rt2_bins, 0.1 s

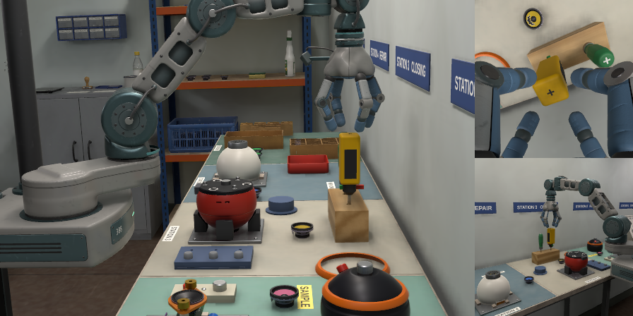R 634 201 252, 0 0 -100, 92 39 0, 62, tips 0 -40 158, 40 0 158, 0 41 157, -40 0 157. Base. Camera 505 -1195 467, -8 98 -20, 100 7 -4

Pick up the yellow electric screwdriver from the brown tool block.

0 128 127 125 128 128 128 156 128 128 128 128 128 128 128 128 128 128 128 128 128 128 128
